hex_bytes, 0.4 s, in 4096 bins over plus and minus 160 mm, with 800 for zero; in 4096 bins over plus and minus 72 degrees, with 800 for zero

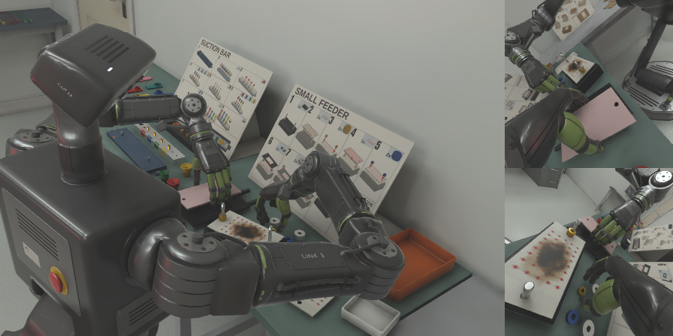R 84 730 995, -1 100 1, -75 -1 66, 31, tips 15 24 124, 24 69 125, 6 71 126, -10 41 65, -22 39 58. L -88 720 1107, -4 100 -4, -56 1 83, 80, tips 15 0 124, 21 -94 125, 4 -95 125, -12 -95 121, -27 -91 108. Base. Camera 1563, 2 50 87, 100 -5 0

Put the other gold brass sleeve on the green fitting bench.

896872449800800896ACB8008008008008008008008008008017F580C80B7FC80F80080080080080080053F800800800800800800800800800800800800800800800800800800
